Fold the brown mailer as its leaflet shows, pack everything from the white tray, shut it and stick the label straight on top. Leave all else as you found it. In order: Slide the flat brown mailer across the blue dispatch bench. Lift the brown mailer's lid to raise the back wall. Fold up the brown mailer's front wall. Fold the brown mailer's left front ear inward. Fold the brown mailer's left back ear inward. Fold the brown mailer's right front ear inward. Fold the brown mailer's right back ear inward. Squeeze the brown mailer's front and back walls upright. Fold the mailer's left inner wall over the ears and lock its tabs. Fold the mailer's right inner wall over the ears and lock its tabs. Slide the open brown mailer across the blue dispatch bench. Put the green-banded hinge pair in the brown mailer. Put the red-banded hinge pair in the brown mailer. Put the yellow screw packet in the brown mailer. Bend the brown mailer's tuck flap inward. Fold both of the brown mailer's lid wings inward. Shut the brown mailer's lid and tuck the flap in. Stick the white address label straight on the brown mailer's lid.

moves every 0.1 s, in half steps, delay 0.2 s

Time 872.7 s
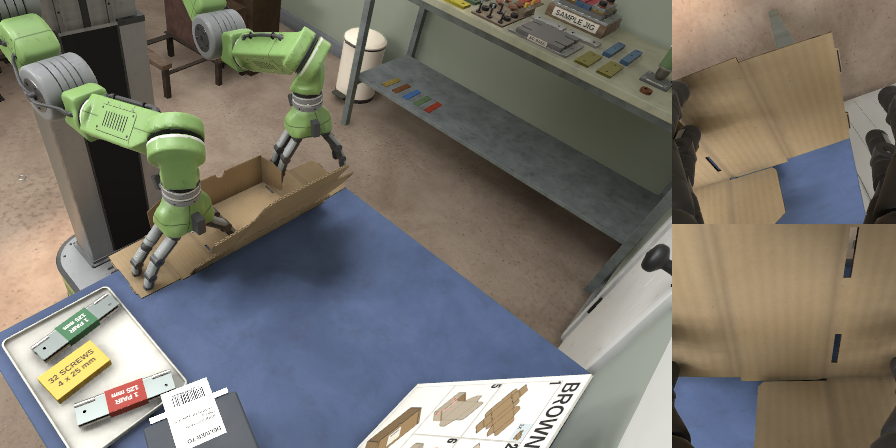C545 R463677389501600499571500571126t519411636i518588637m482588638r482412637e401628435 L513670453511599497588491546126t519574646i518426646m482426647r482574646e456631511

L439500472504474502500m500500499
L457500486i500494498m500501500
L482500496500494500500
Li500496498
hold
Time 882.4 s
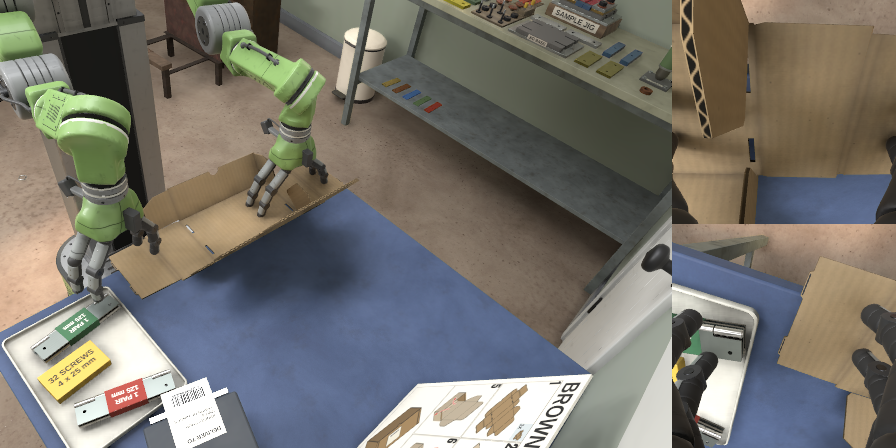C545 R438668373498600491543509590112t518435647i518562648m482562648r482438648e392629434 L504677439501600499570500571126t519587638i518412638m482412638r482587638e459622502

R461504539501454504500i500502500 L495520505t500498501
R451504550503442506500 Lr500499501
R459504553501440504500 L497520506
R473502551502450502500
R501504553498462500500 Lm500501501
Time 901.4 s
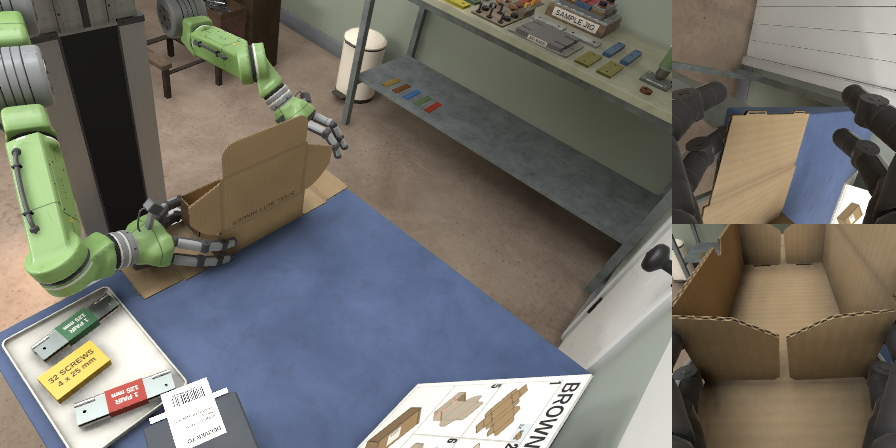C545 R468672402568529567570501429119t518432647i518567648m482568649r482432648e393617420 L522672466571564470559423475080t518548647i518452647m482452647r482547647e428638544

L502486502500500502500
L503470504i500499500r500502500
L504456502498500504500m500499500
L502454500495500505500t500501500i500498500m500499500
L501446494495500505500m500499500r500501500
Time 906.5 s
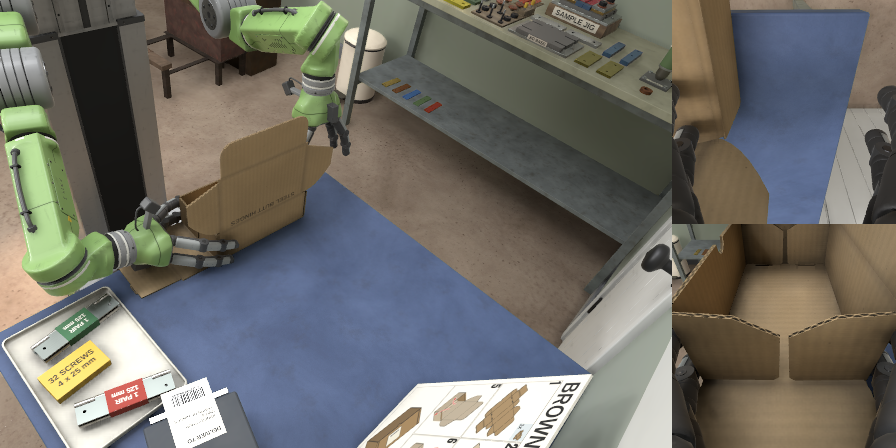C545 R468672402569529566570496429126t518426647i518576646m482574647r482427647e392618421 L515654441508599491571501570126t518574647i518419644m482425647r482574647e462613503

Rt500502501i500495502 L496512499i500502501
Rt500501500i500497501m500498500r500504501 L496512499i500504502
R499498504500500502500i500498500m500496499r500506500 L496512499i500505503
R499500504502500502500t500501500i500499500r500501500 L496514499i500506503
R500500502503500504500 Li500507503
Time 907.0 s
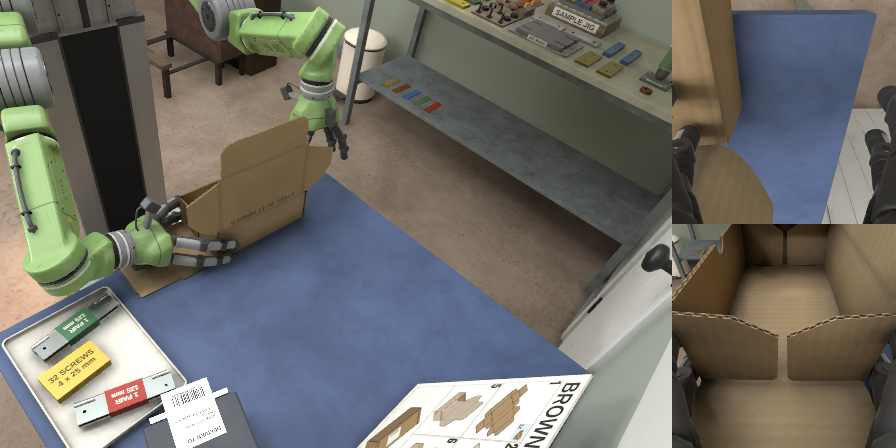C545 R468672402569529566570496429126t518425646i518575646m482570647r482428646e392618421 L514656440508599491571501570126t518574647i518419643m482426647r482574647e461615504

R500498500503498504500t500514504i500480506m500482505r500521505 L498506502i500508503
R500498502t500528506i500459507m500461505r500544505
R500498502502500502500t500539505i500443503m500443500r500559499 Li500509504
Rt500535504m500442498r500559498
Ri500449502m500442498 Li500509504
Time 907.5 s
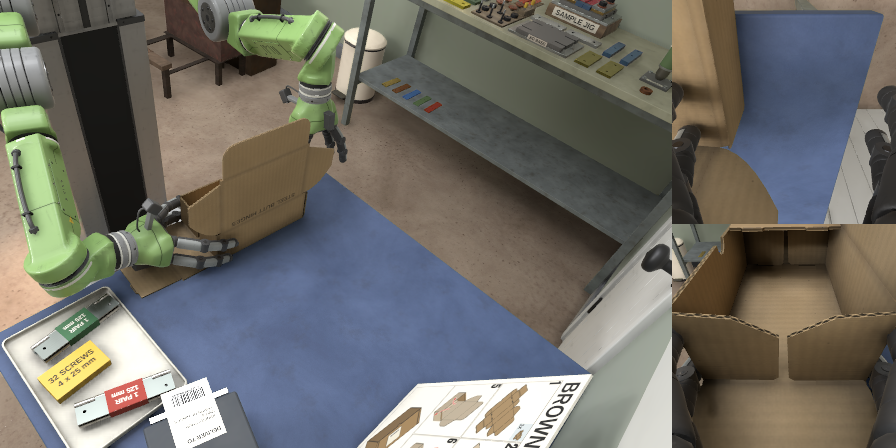C545 R468672402568529567571499429121t518432648i518569647m482567647r482432647e392618420 L514658440508599491571501570126t518574647i518422645m482426647r482574647e461615504

Rr500557498 Li500509504
Rm500444499 Li500510504
L499502504i500511504
L501498504
Rm500443498 L505492505502502498500i500511504
L507486505i500511504
Rt500525504i500462504m500456502r500543502 L508482503
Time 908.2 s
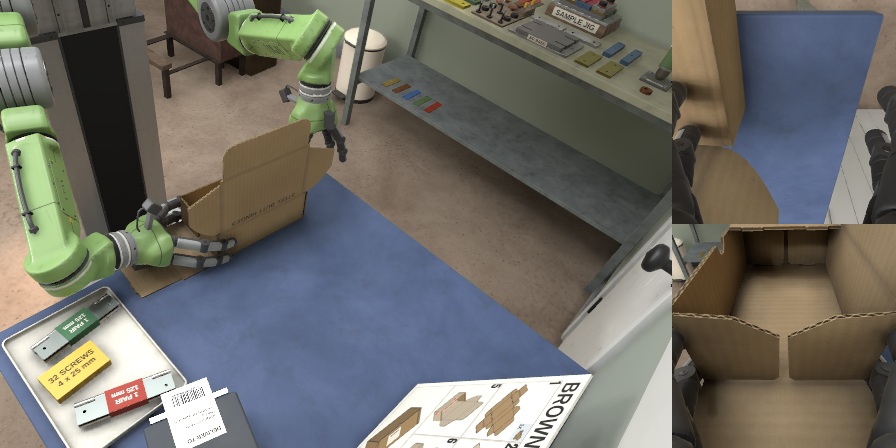C545 R468672402568529567570499429119t518433648i518568647m482567647r482432647e392618420 L514657440508599491571501570126t518574647i518425646m482426647r482574647e461615503

Rt500508502i500487503m500485503r500515503 L506482503500502498500
R500500502500500500500t500499500i500500501m500501500r500499500 L504484502500504498500i500495498
R500500502498500498500i500501501m500501500 L502490502i500492497
R498498502497500496500t500500501i500500501m500501501r500499501e497508506
R498498502495500495500t500500501i500499501m500501501r500499501e495514509 Li500494498
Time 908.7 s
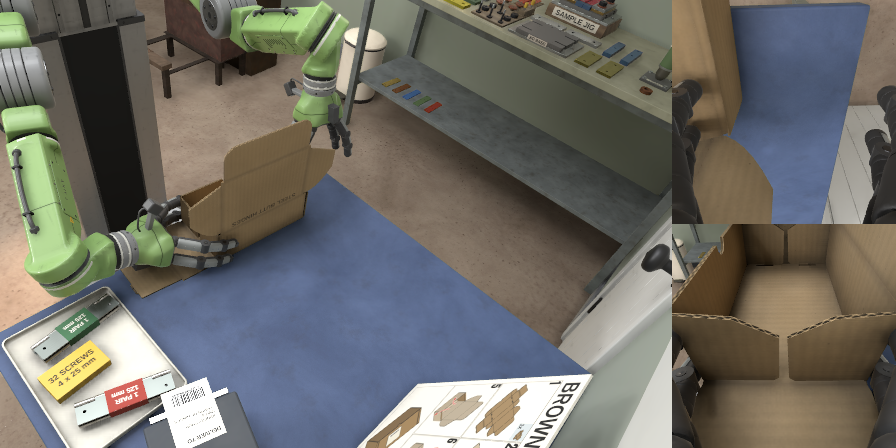C545 R468672402568529567570500429126t518429647i518571646m482569647r482430646e392618420 L515653440508599491573500569126t518574647i518432649m482426647r482574647e462613503

R500498502495500495500t500497499i500501500m500505499r500495499
R499498504t500496498i500502499m500505498r500495498 Li500496499
Rt500496498i500502499 Li500497499
R500498502t500497498i500502499r500498499 Li500497499
hold
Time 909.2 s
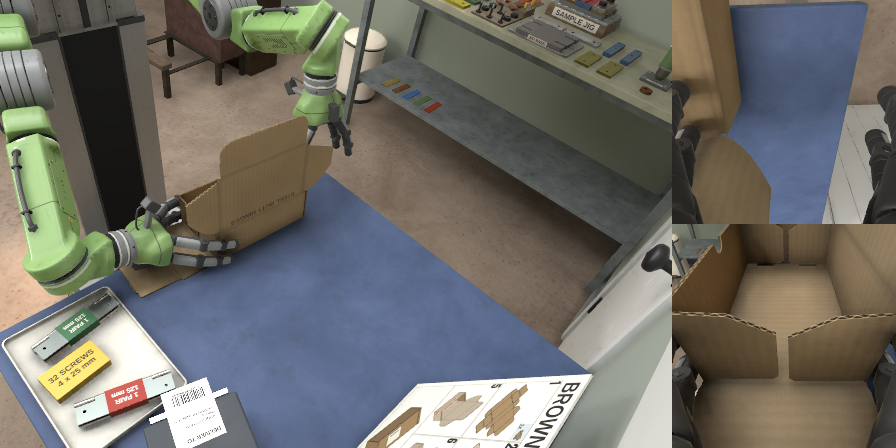C545 R468672402569529566570495429126t518424645i518576645m482575646r482425646e391620422 L515653440508599491573500569126t518574647i518426647m482426647r482574647e463613502

Rm500501500 L498500502
Li500499499
R498498504t500501501i500499501
L498500502i500500499
hold
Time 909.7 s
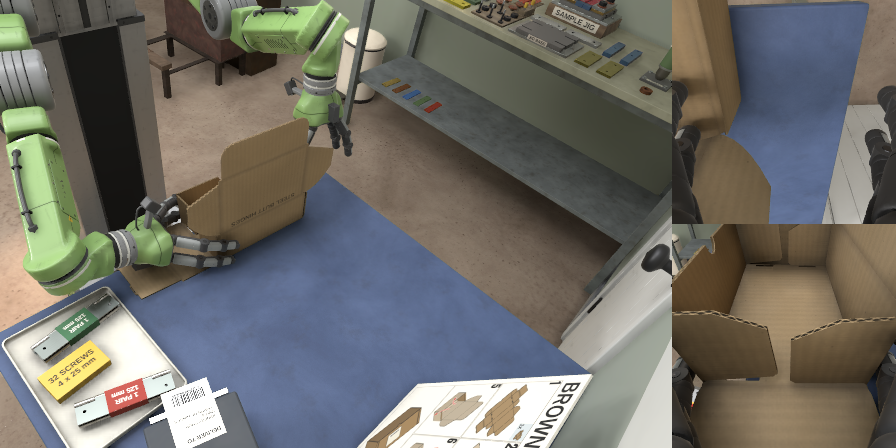C545 R468672402569529566570495429126t518421643i518578644m482577645r482424645e391620422 L515653440508599491573500569126t518574647i518425646m482426647r482574647e463613502

R500498502t500502501i500497501
hold
Rt500503502i500497501 Li500500501
Ri500497501
Rt500505502i500495502m500494502r500503501 L498502502i500501501
R500498502500500502500t500512504i500484505m500483505r500515505 L498504502
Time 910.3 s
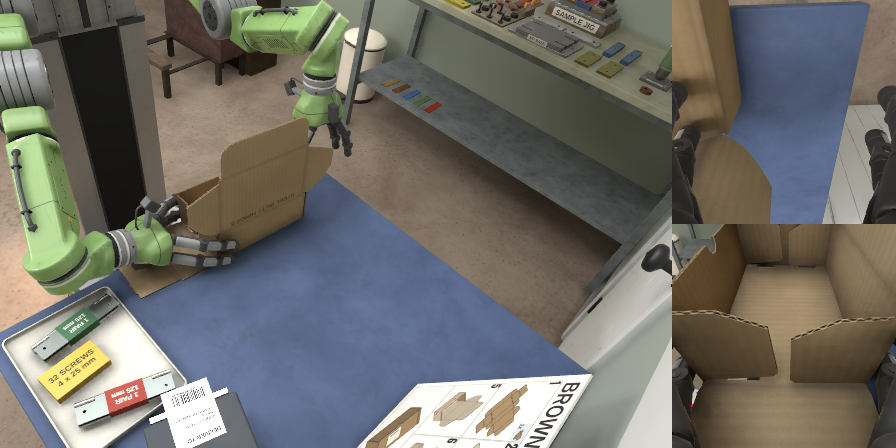C545 R468672402569529566570495429126t518422644i518578644m482577645r482424645e391620422 L515653440508599491573500569126t518574647i518425646m482426647r482574647e462613502

R500498502502500502500t500519505i500473507m500472507r500527507 L496506499
R500500502502500502500t500515504i500477506m500478505r500522505 L496506498
R499500504t500505502i500488504m500488503r500513504 L496508498
Rt500500501i500494502m500494502r500508502 L496510499
Rt500498500i500498501m500497501r500504502 L496512499
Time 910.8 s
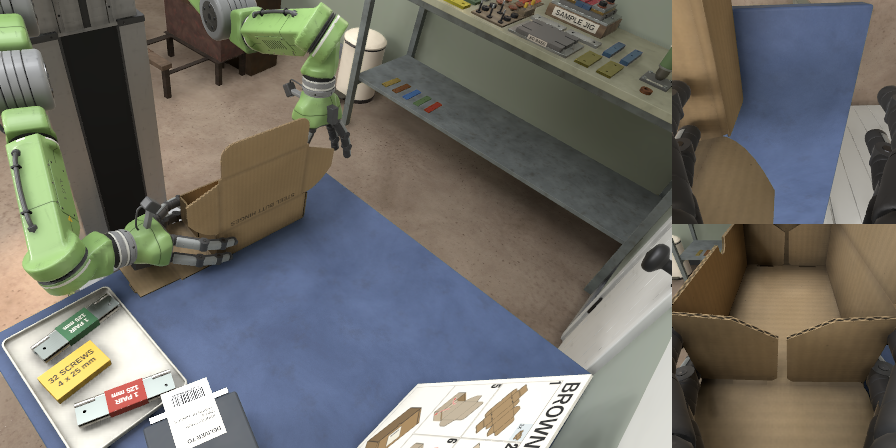C545 R467672402569529567570497429122t518431648i518569647m482567648r482429647e392620422 L515654440508599491573500569126t518574647i518426647m482426647r482574647e462614502

Rt500498500i500500501m500499501r500502501 L496514498
Rt500499499i500501500m500501500r500501500 L496514498
Rt500499499i500501500m500502499r500500499 L496514499
Rt500499499i500501500m500502499r500499500 L496512499
Rm500503499r500498500
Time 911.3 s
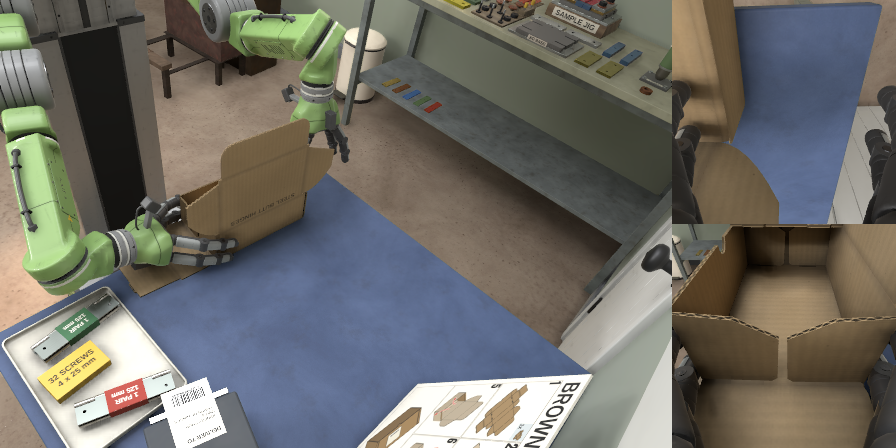C545 R467672402569529567570497429126t518426647i518574646m482570648r482428647e391620422 L514657439508599491573501568126t518574647i518426647m482426647r482574647e462615502

Rt500500501m500504499
Rt500500501r500499500 Li500499499
Ri500498501
hold
L498508500
Rt500501500i500497501
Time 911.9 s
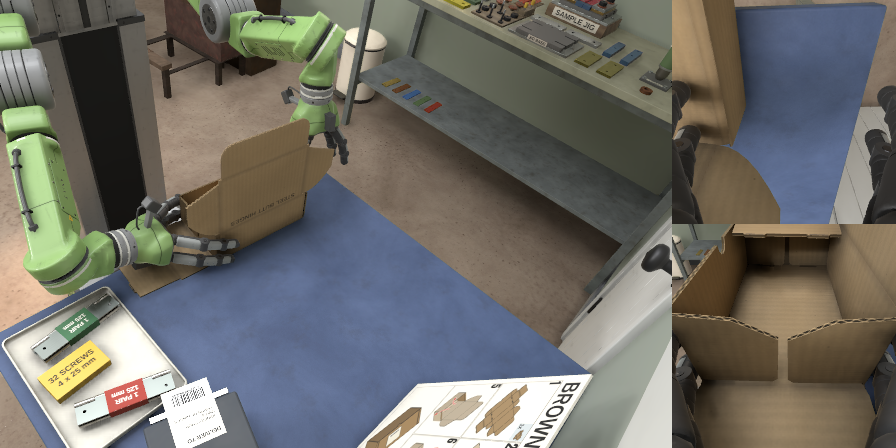C545 R468672402568529567570497429126t518425646i518576645m482575646r482425646e392620422 L514657439507599490573501568126t518574647i518426646m482426647r482574647e462615503

L498508500
Ri500497502 L498508500502502498500i500500501
hold
hold
Li500501501
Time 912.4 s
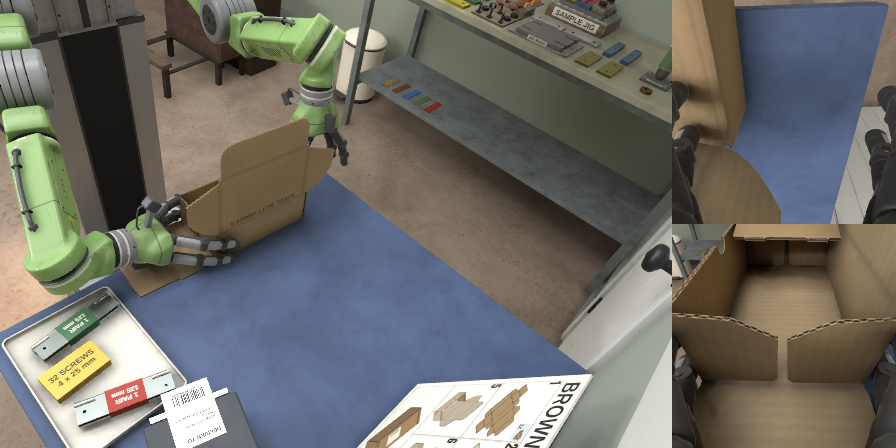C545 R468672402568529567570497429126t518425646i518575646m482575646r482425646e392620422 L514658438507599490573501568126t518574647i518425646m482426647r482574647e462616502

hold
Rt500501500i500497501m500494500r500505500 L496506501
R500500502502500502500 Li500502501
R500500502504500502500m500495500r500501500e502508498 L494506501501500496500e498502498
R500500502504500502500i500498501m500495500
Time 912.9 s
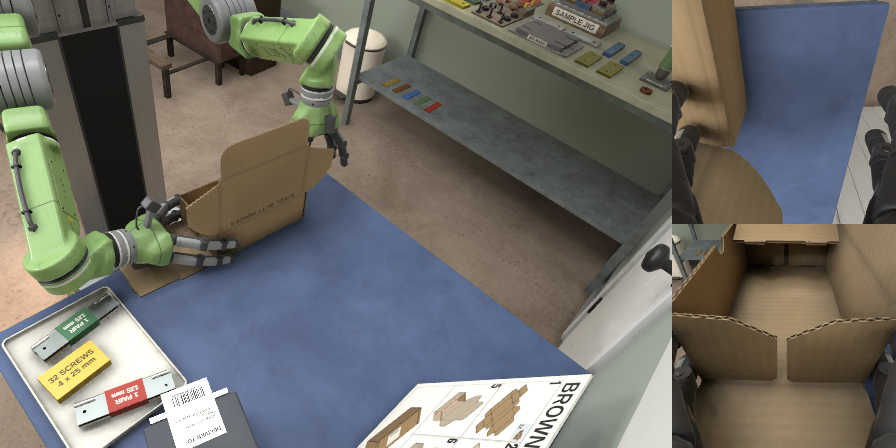C545 R468671402569529567570497429126t518425646i518576646m482573647r482426646e392620422 L514658438507599490574501568126t518574647i518425646m482426647r482574647e462616502

Rt500502501i500498501m500499500r500502501 L494506499t500498500i500502500m500501500r500499500
Rt500515504i500478506m500480504r500523505 L492506497500500498500t500491502i500515504m500514504r500486504
Rt500529506i500457507m500460503r500544504 L491506495498500500500t500482504i500529506m500528506r500472506
Rt500539505i500442503m500442498r500558500 L490506497498500502500t500470504i500547504m500545503r500455503
Rm500442497r500557499 L492508499498500502500t500476502m500538500r500463500
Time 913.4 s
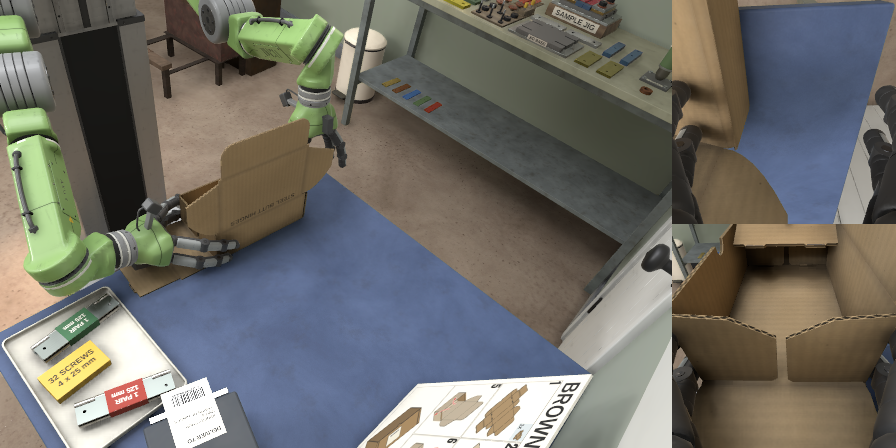C545 R468672402568529567570500429126t518428647i518573647m482568646r482429647e392621422 L513659438508599489574502568126t518571647i518428647m482429648r482570648e461616503

Ri500448502m500441497r500557499 L496510501t500477498i500547496m500540495r500466494
L499512504500498500500t500516495i500492495m500484494r500526495
Rm500443498 L501512504502498500500t500520496i500484494m500475494
R496498498500500502500 L499512504500500502500t500513497i500487494m500477494r500527498
Rm500442497 L492504497t500501499i500493496m500492497r500510498
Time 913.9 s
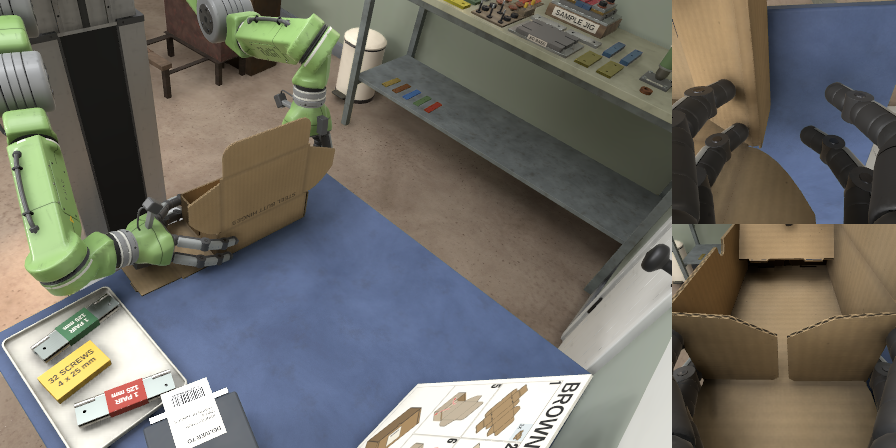C545 R468672403568528567570500429120t518432647i518568648m482567647r482432647e392621422 L510658435505599485573507568069t518541650i518456650m482463650r482526649e461616503

L491500495498500502500t500495500i500504500m500505500r500499499
L489498495496500501500t500495500i500505502m500505502r500500499
R498500502 L490500497496500503500t500486499i500518502m500517502r500487500
L492500497496500503500t500498500i500507501m500506501r500497500
L495500495495500505500t500496500i500505500m500504500r500496500
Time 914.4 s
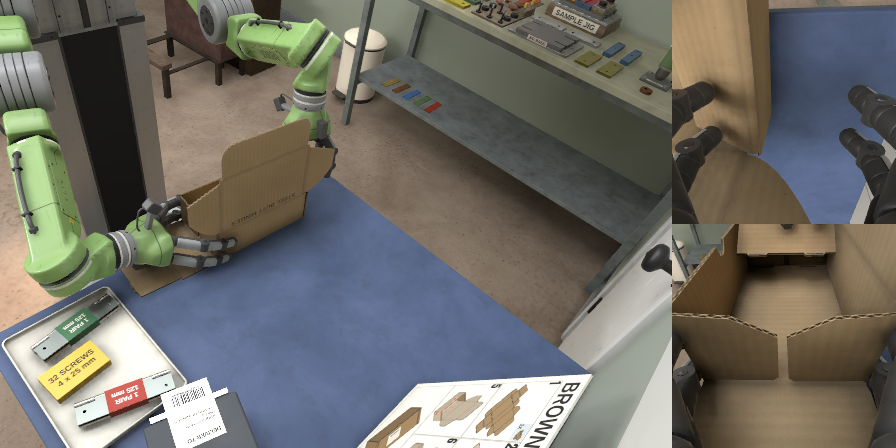C545 R467672402568528568570500429120t518432647i518568648m482567647r482432647e392620422 L509660434502599484573509568091t518552647i518445646m482445646r482553647e461617504

L495502495495500505500i500499500m500503499r500497500
L495502495495500505500t500499500i500511499m500510499r500489499
L492500497496500503500t500498500i500514499m500513499r500486499
Ri500450503m500441497 L492500497496500503500t500501500i500501500m500501500r500499500
L492502497495500505500t500495499i500497500m500502500r500499500
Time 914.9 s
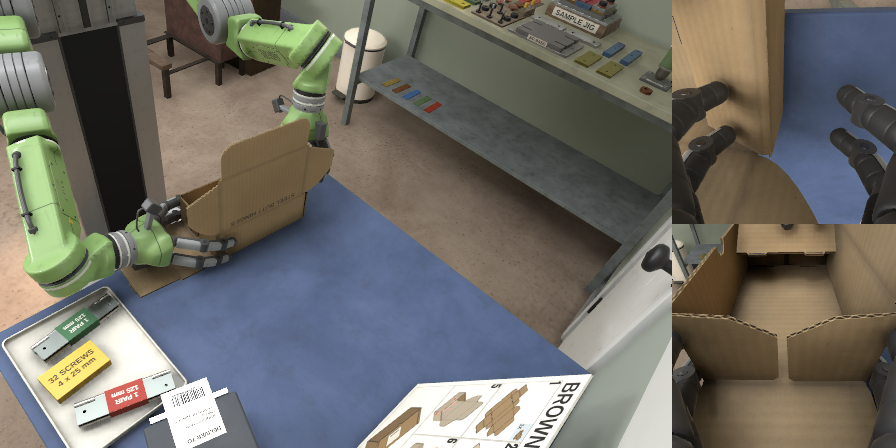C545 R467672402568528567570500429120t518432647i518568648m482567647r482432647e392620421 L507661433498598480573515567074t518545647i518455647m482456647r482543647e461617504

L494502497495500505500t500490499m500505500r500496500
L494500497495500505500t500488500i500498500m500505500r500495500
L494500497495500505500t500489500m500505500r500495500
L492500497493500505500t500496500m500505500r500495500
L494500497493500505500t500495500m500505500r500495500
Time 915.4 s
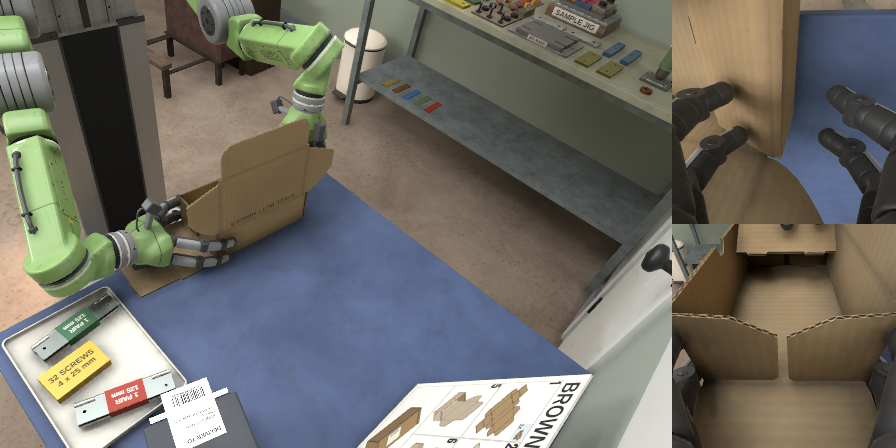C545 R467672402568528567570500429120t518432647i518568648m482567647r482432647e392620421 L506661431494597476572521567062t518535646i518457646m482465646r482535646e461617504

L494500497495500505500t500496500m500505500r500495500
L496500498495500505500t500496500m500505500r500495500
L496500499t500497500m500505500r500495500
Lt500495499i500510499m500508498r500492498
Lt500485495i500526496m500521493r500479493
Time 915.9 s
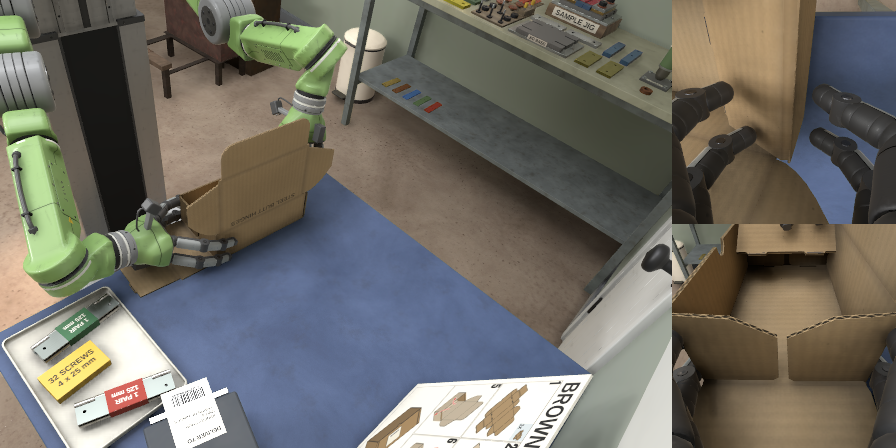C545 R467672402568528567570500429120t518432647i518568648m482567647r482432647e392620421 L504661430489595472571527565054t518527646i518457646m482472647r482528646e461617505

Lt500500501i500503500m500500501r500500501
L500498502i500500501
Lt500507502i500501502m500494502
L502500502i500504501
Li500505500
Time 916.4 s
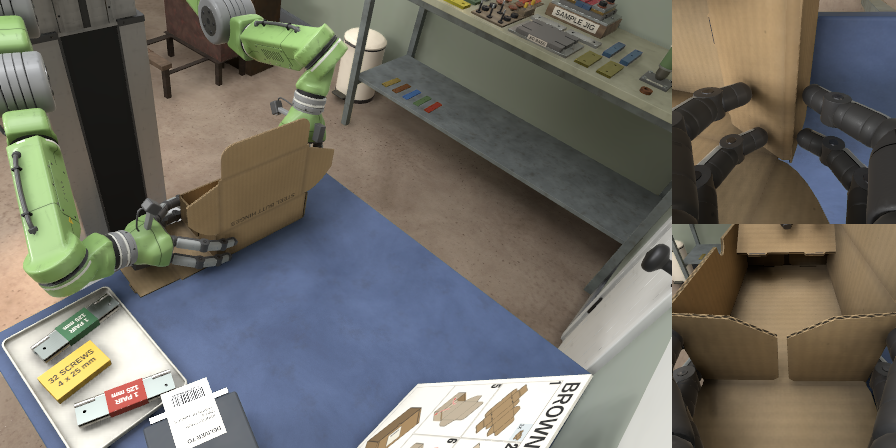C545 R467672402568528567570500429120t518432647i518568648m482567647r482432647e392620421 L504661430489595471571528565039t518522646i518467646m482478646r482521646e461617505

Lt500499500i500502500m500501500r500497499
Lt500500501i500506499m500499500r500501499
Lt500500501i500507499
L500500500502500498500t500499500i500503500m500501500r500499500
L496506498509500491500t500499499i500506499m500501500r500500501
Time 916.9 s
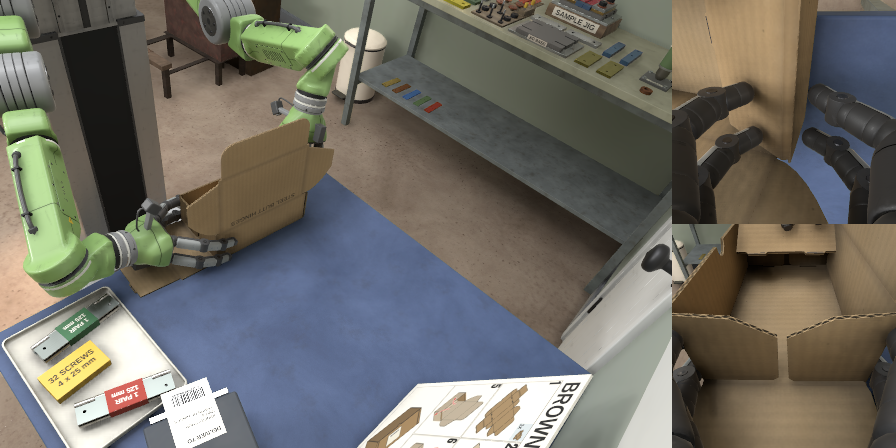C545 R467672402568528567570500429120t518432647i518568648m482567647r482432647e392620421 L504661430489595471570528565037t518524647i518472647m482476646r482523646e461617505

L495512495518500484500t500498499i500502500m500500501r500501500
L493518495521500480500t500499500i500505500m500501500r500501500
L492524497520500482500i500501500r500499500
L494528499516502486500t500497499i500506499m500507498r500493499
L498528502513502490500t500501500i500504500m500501500r500499500
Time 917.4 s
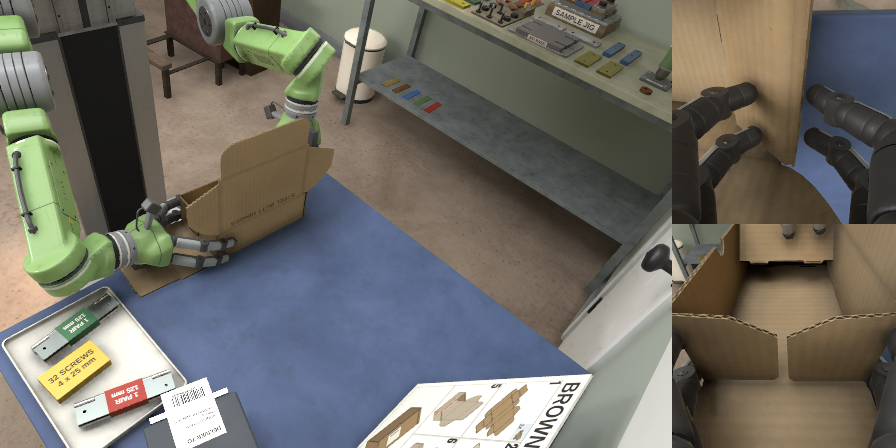C545 R467672402568528567570500429120t518432647i518568648m482567647r482432647e392620421 L503663429499598482572514568033t518523646i518474646m482476647r482524646e460617502

L498528502511500491500t500501500
Rt500526505i500463505m500455502r500543503 L498528502509500491500t500496499i500506499m500505499r500494498
Rt500509502i500488503m500485503r500514503 L501520504t500494499i500508498m500508498r500491498
Rt500499500i500500501m500501500r500499500 L503510506m500508498r500491498
Ri500500501m500501500r500499500 L503504506t500495499i500506499r500491498
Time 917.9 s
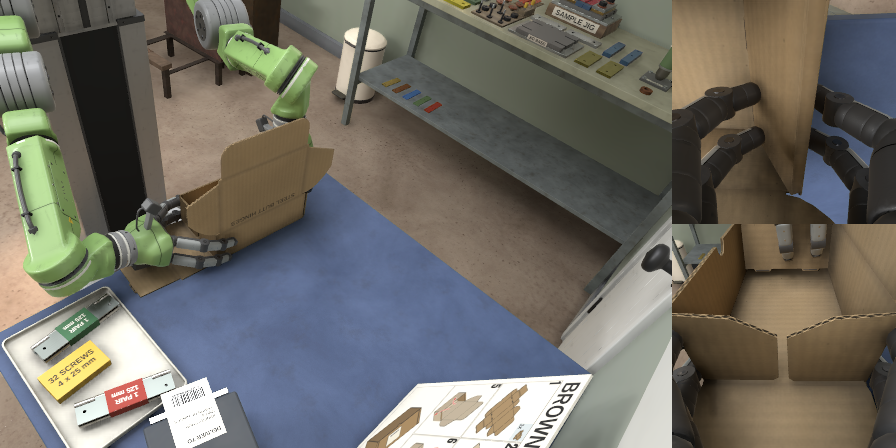C545 R467672402568528567570500429121t518431647i518568647m482567647r482432647e392621422 L503669428507599492573501568027t518521646i518478646m482480646r482521646e459618499

Rt500499501i500500502m500501501r500499501 L503502506t500494498i500508498m500509497r500490497
Rt500500501i500499501m500501501r500499501 Lt500494498i500508498m500510497r500490497
Rt500497499i500501499m500506499r500495499 L501500506t500494498i500509497m500511497r500489497
Rt500497498i500502498m500506498r500495498 L503498504500500500500t500494499i500508498r500489497
Rt501497498i500503498m500505498 L503498504t500493498i500507498m500509497r500488496
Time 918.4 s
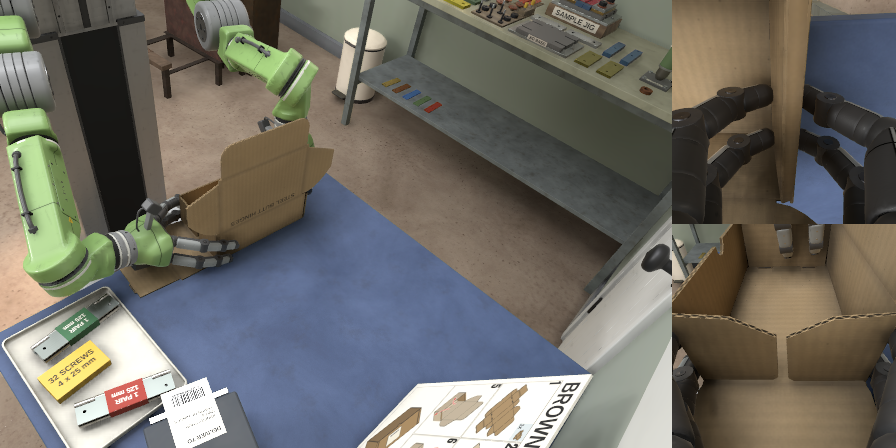C545 R467672402568529567570500429126t518425646i518575646m482571647r482427647e392620422 L504670430507599492573500568012t518514644i518486644m482487644r482513644e459619500

Ri500503498 Lt500493498i500507498m500510496r500488496
Li500509497m500513495r500487495
Ri500501500 Lt500494497i500511496m500514494r500487494
Ri500500501 Lt500493497i500512495m500515493r500485493
Ri500499501 Lt500492496i500513494m500516492r500484492
